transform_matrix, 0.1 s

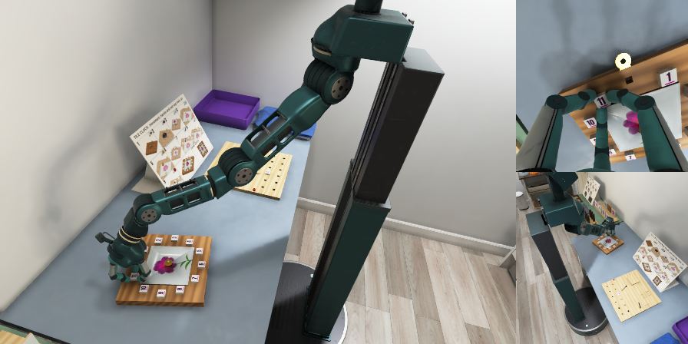R 520 377 41, 0 0 -100, -63 -78 0, 21, tips 0 -20 153, 15 9 152, -17 10 152. Base. Camera 118 841 857, 12 -79 -60, -97 -21 9
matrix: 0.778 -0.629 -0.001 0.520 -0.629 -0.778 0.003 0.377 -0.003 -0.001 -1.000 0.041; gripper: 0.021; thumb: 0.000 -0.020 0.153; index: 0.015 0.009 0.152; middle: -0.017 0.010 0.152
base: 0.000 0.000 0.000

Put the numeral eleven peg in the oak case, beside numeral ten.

matrix: 0.778 -0.629 -0.001 0.520 -0.629 -0.778 0.002 0.377 -0.002 -0.001 -1.000 0.042; thumb: 0.000 -0.021 0.153
